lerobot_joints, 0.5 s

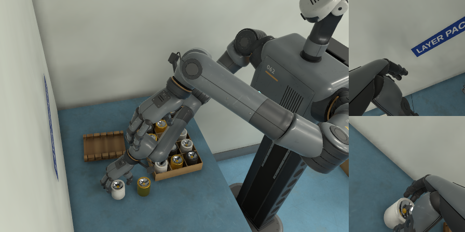R joints 24 20 -33 75 2 -59 49, 651 -180 66, 0 -1 -100, 99 -16 0, 62, tips 17 8 124, 27 86 125, 6 86 125, -13 40 66. L joints 101 42 -64 74 -107 87 -127, 620 -19 534, 0 0 -100, -100 0 0, 96, tips 17 13 122, 29 -106 123, 6 -107 125, -18 -107 121. Torso joints 786. Base. Camera 928 470 1186, -43 -55 -71, -84 53 9
{"right_j1.pos": 23.7, "right_j2.pos": 19.5, "right_j3.pos": -32.8, "right_j4.pos": 75.3, "right_j5.pos": 1.8, "right_j6.pos": -58.5, "right_j7.pos": 48.8, "right_grip.pos": 64, "right_thumb_x.pos": 16.9, "right_thumb_y.pos": 7.5, "right_thumb_z.pos": 123.8, "right_index_x.pos": 27.1, "right_index_y.pos": 85.7, "right_index_z.pos": 124.9, "right_middle_x.pos": 5.6, "right_middle_y.pos": 86.0, "right_middle_z.pos": 124.8, "right_ring_x.pos": -13.1, "right_ring_y.pos": 40.4, "right_ring_z.pos": 66.4, "left_j1.pos": 101.2, "left_j2.pos": 42.0, "left_j3.pos": -63.6, "left_j4.pos": 74.2, "left_j5.pos": -107.4, "left_j6.pos": 86.7, "left_j7.pos": -127.0, "left_grip.pos": 100, "left_thumb_x.pos": 16.9, "left_thumb_y.pos": 12.7, "left_thumb_z.pos": 122.0, "left_index_x.pos": 29.1, "left_index_y.pos": -106.0, "left_index_z.pos": 123.5, "left_middle_x.pos": 5.6, "left_middle_y.pos": -106.9, "left_middle_z.pos": 124.6, "left_ring_x.pos": -18.0, "left_ring_y.pos": -107.0, "left_ring_z.pos": 121.0, "t1.pos": 785.9, "forward.pos": 0.0, "left.pos": 0.0, "turn_left.pos": 0.0}

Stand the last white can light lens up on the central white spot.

{"right_j1.pos": 23.6, "right_j2.pos": 19.6, "right_j3.pos": -32.8, "right_j4.pos": 75.3, "right_j5.pos": 1.8, "right_j6.pos": -58.6, "right_j7.pos": 48.8, "right_grip.pos": 48, "right_thumb_x.pos": 17.0, "right_thumb_y.pos": 14.9, "right_thumb_z.pos": 123.8, "right_index_x.pos": 26.8, "right_index_y.pos": 77.1, "right_index_z.pos": 124.9, "right_middle_x.pos": 5.6, "right_middle_y.pos": 76.4, "right_middle_z.pos": 124.9, "right_ring_x.pos": -13.2, "right_ring_y.pos": 40.3, "right_ring_z.pos": 66.5, "left_j1.pos": 101.2, "left_j2.pos": 42.0, "left_j3.pos": -63.6, "left_j4.pos": 74.2, "left_j5.pos": -107.4, "left_j6.pos": 86.7, "left_j7.pos": -127.0, "left_grip.pos": 100, "left_thumb_x.pos": 16.8, "left_thumb_y.pos": 12.6, "left_thumb_z.pos": 122.0, "left_index_x.pos": 29.1, "left_index_y.pos": -106.0, "left_index_z.pos": 123.5, "left_middle_x.pos": 5.6, "left_middle_y.pos": -106.9, "left_middle_z.pos": 124.6, "left_ring_x.pos": -18.0, "left_ring_y.pos": -107.0, "left_ring_z.pos": 121.0, "t1.pos": 786.0, "forward.pos": 0.0, "left.pos": 0.0, "turn_left.pos": 0.0}
